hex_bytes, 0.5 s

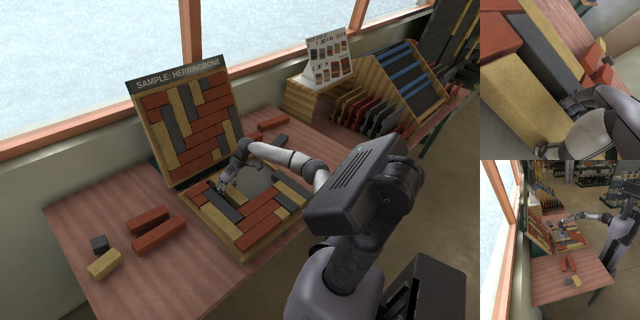R 2 878 802, 0 100 0, -73 0 -69, 43, tips 12 11 105, 17 67 105, 3 67 106, -10 67 102. Base. Camera 1720, 4 66 75, 100 -6 0

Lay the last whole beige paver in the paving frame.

8028078278008008006817F564687180690A8327FB8AD81B7F285D805800800800
